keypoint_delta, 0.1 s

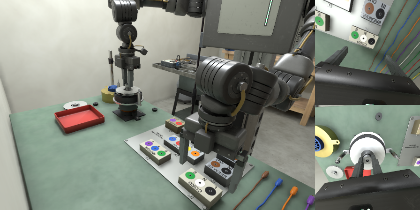R -123 245 788, 0 100 0, 78 0 -63, 23. L 118 293 318, 0 100 0, 74 0 -67, 110. Base. Camera 1253, 1 40 92, 100 -3 0

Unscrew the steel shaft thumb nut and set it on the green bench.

R501500500517499484482499515 L500500500 B500500500
